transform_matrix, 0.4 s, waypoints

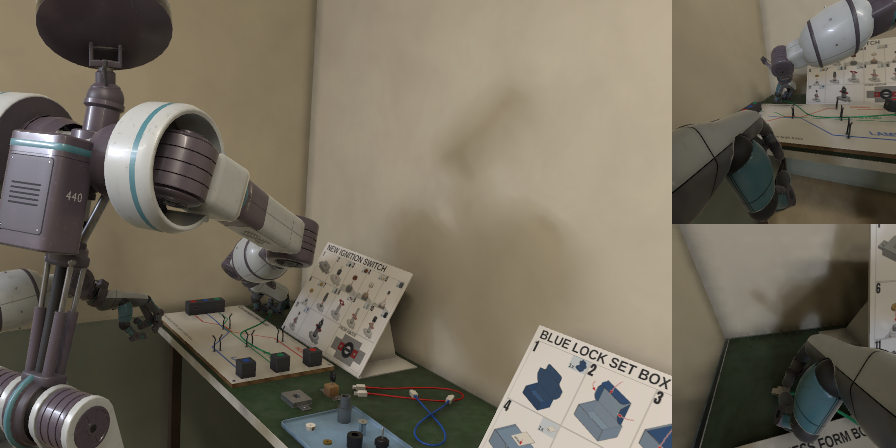R 891 77 808, 39 30 -87, 49 -87 -8, 0, tips 24 43 133, 27 72 136, 9 55 80. L 453 201 831, 14 -49 -86, -98 6 -19, 10, tips 24 -37 134, 26 -79 135, 8 -54 93. Base. Camera -975 -980 1481, 90 41 -17, 42 -91 6
right matrix: 0.779 0.493 0.388 0.891 0.396 -0.866 0.305 0.077 0.486 -0.083 -0.870 0.808; gripper: 0.000; thumb: 0.024 0.043 0.133; index: 0.027 0.072 0.136; middle: 0.009 0.055 0.080
left matrix: -0.141 -0.980 0.138 0.453 -0.869 0.056 -0.491 0.201 0.474 -0.189 -0.860 0.831; gripper: 0.010; thumb: 0.024 -0.037 0.134; index: 0.026 -0.079 0.135; middle: 0.008 -0.054 0.093
base: 0.000 0.000 0.000

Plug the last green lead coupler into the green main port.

right matrix: 0.766 0.470 0.438 0.894 0.392 -0.882 0.261 0.075 0.509 -0.028 -0.860 0.803; thumb: 0.025 0.048 0.130; index: 0.028 0.065 0.132; middle: 0.009 0.055 0.079
left matrix: -0.141 -0.980 0.137 0.453 -0.869 0.056 -0.491 0.201 0.474 -0.189 -0.860 0.831; thumb: 0.024 -0.038 0.133; index: 0.026 -0.080 0.135
